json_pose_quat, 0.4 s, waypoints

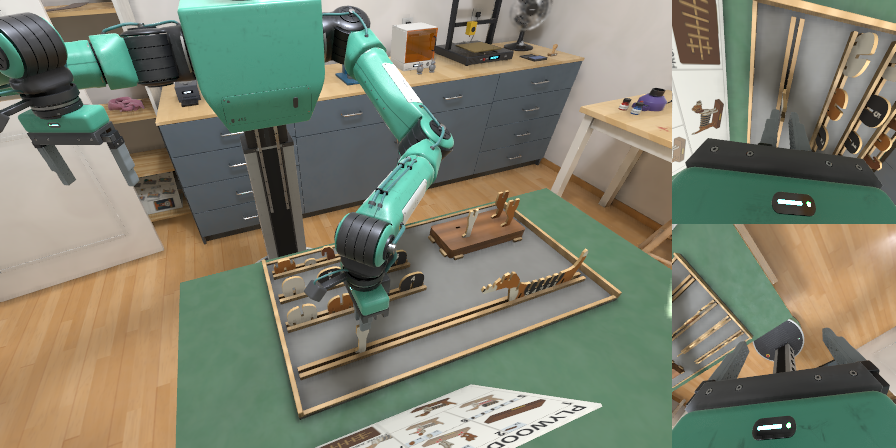R 427 -349 390, -1 0 -100, -39 -92 0, 110. L 695 46 135, 0 0 -100, -100 -1 0, 16. Base. Camera 1040 -106 687, -74 23 -64, 32 95 -3
{"right": {"position": [0.427, -0.349, 0.390], "rotation": [0.000, 0.980, -0.198, -0.003], "gripper": 0.110}, "left": {"position": [0.695, 0.046, 0.135], "rotation": [0.002, -0.709, 0.705, 0.001], "gripper": 0.016}, "base": [0.000, 0.000, 0.000]}

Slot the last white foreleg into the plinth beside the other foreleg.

{"left": {"position": [0.695, 0.046, 0.061], "rotation": [0.001, -0.709, 0.705, 0.001]}}
